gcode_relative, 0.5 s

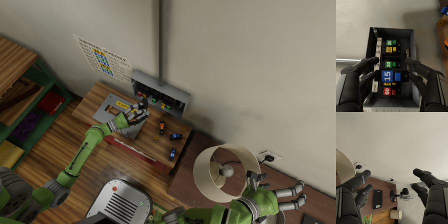R 481 -539 1369, 72 -61 -33, -4 -51 86, 90, tips 18 -53 146, 18 53 147, -18 53 147, -18 -53 147. L 589 35 1089, 84 -55 -1, -3 -1 -100, 55, tips 18 36 146, 18 -35 147, -18 -42 147, -18 43 147. Base. Camera 296 -211 1972, 36 14 -92, 45 -89 4

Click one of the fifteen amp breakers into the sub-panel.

T1 G91 G1 X-0.2 Y-0.1 Z0.0 A0.0 B0.0 C0.0 S91.0
T2 G91 G1 X2.9 Y-2.5 Z0.0 A0.3 B-1.0 C0.0 S55.1
